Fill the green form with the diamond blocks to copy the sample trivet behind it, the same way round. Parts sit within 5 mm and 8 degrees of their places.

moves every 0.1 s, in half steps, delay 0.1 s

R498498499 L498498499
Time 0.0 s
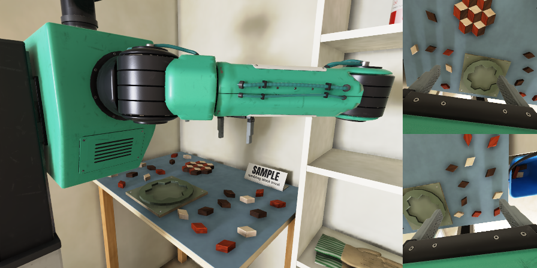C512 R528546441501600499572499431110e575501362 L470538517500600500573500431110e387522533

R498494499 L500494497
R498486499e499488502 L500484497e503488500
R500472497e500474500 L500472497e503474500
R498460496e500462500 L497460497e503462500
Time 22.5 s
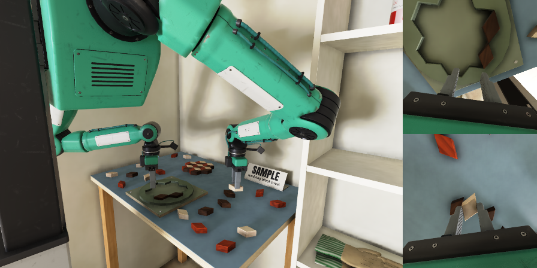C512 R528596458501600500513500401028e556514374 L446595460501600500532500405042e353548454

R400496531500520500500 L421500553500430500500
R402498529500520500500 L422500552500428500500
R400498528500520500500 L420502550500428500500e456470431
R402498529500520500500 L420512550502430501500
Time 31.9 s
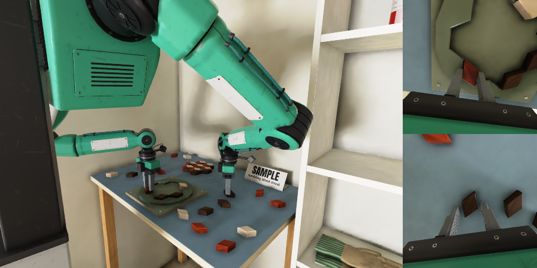C512 R527608465501600500483500402042e548520380 L443604466500600500572500431028e353549442

hold
hold
hold
R498498499500500500460 L498500499500500500514
R498498499500500500460
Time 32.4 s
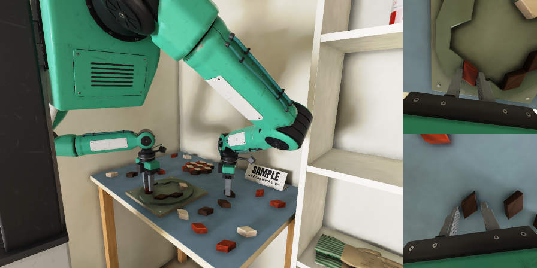C512 R527608465501600500483500402042e548521380 L443604467500600500572500431028e353549442

R498498499500500500461
hold
R500486497500496500500 L498484499
R497464497500488500500 L497462500500498500500
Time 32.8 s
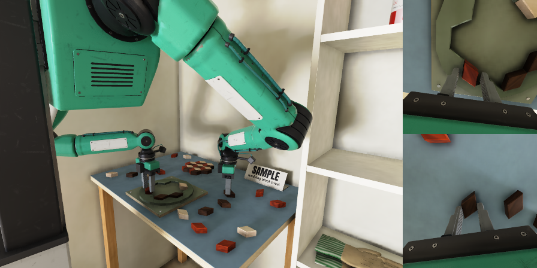C512 R527608465501600500483500401028e548520380 L443604467500600500572500431042e352549442

R477450499500474500500 L483452520500496500500
R442450500500460500500 L462458551500494500500
R412460501500450500500 L441472581500494500500
R395470503500446500500 L430488598500494500500
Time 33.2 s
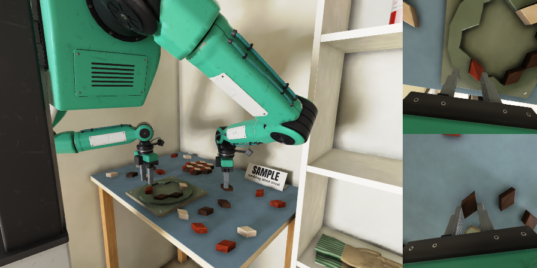C512 R520599465501600501505501400028e550516383 L438596474501600500574500433042e348546446

R391484502498446499500 L425500604500492500500
R388492502498446499500e465508547 L425510607500492500500
R389498500500448500500 L426518605502494501500
R389498500499448502500 L426528605502494501500
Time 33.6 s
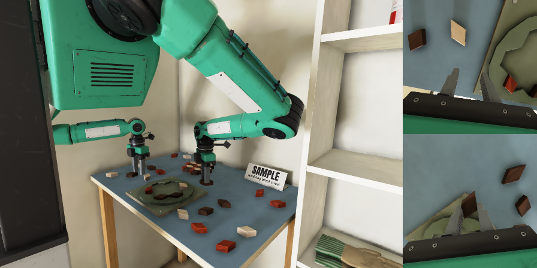C512 R497596466501600500543499410028e544517392 L423596496501600500577499437042e339539455

R399504501500452500500 L431532594502494501500
R413516500500456500500 L441528581501494498500
R440518499502470501500 L461518556501496498500
R473508498502486501500 L481506526
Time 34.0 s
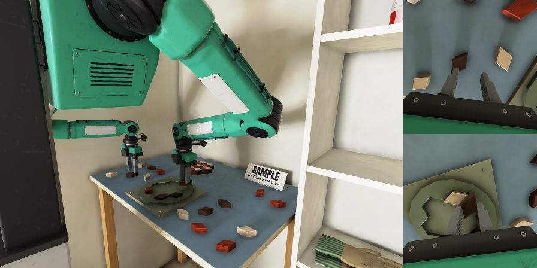C512 R477598467501600500570499429028e536518401 L410603515501600500580499440042e335535460

hold
hold
R500498497
hold
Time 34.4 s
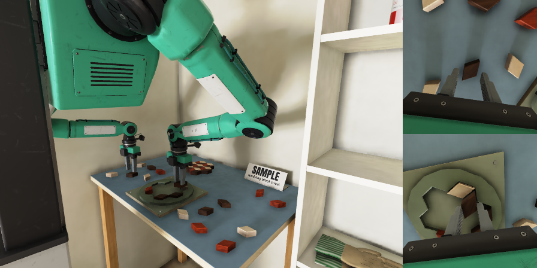C512 R476599467501600501572500431028e536518401 L409603517501600500580499440042e335535460

hold
R498500499
hold
hold
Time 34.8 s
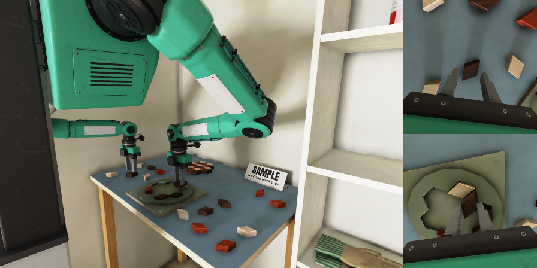C512 R476599467501600501572500431028e536519401 L409603517501600500580499440042e335535460

hold
hold
R500500497497498500500 L500504497
R500506497 L503510497
R500522497 L503512497
